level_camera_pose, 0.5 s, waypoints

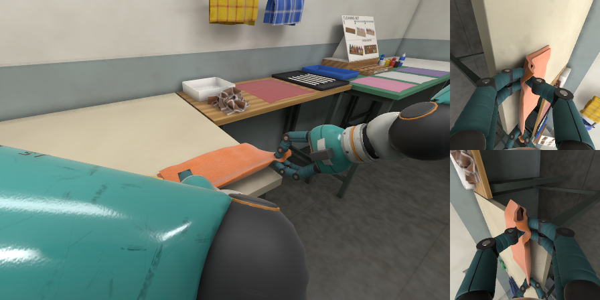R 130 254 339, -52 62 59, 33 78 -53, 1, tips 0 -8 144, 12 10 146, -12 11 146. L -60 256 223, -30 61 73, -33 -78 52, 0, tips 0 8 144, 12 -8 145, -12 -9 145. Base. Head -31 34. Camera 1061, 0 56 83, 100 0 0
R533563335448562559533578447001t500500500i500500500m500500500 L485564306470561573467422552000t500500500i500500500m500500500 B500500500 E500500

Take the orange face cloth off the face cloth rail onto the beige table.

R533563335448562559533578447017t500489502i500507501m500506501 L485564306470562573467422553015t500511502i500491501m500493502
